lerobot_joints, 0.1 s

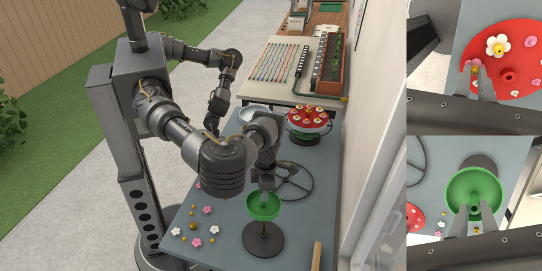R joints 111 71 -120 127 -78 0 -26, 371 -444 1043, 0 1 -100, -18 -98 -1, 22. L joints 75 -5 -127 111 -49 -25 82, 272 -7 837, -8 -16 -98, 89 -45 0, 14. Torso joints 856. Base. Camera 139 -1029 1805, 8 78 -62, 98 -17 -10
{"right_j1.pos": 110.8, "right_j2.pos": 71.4, "right_j3.pos": -119.9, "right_j4.pos": 126.7, "right_j5.pos": -77.7, "right_j6.pos": -0.5, "right_j7.pos": -26.3, "right_grip.pos": 20, "left_j1.pos": 75.1, "left_j2.pos": -5.1, "left_j3.pos": -127.4, "left_j4.pos": 110.5, "left_j5.pos": -49.3, "left_j6.pos": -25.0, "left_j7.pos": 82.0, "left_grip.pos": 12, "t1.pos": 855.5, "forward.pos": 0.0, "left.pos": 0.0, "turn_left.pos": 0.0}

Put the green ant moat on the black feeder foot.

{"right_j1.pos": 110.4, "right_j2.pos": 73.0, "right_j3.pos": -119.9, "right_j4.pos": 124.2, "right_j5.pos": -78.0, "right_j6.pos": -0.8, "right_j7.pos": -30.2, "right_grip.pos": 0, "left_j1.pos": 73.7, "left_j2.pos": -5.0, "left_j3.pos": -128.1, "left_j4.pos": 108.7, "left_j5.pos": -48.4, "left_j6.pos": -25.2, "left_j7.pos": 80.1, "left_grip.pos": 0, "t1.pos": 855.4, "forward.pos": -0.1, "left.pos": 0.0, "turn_left.pos": 0.0}
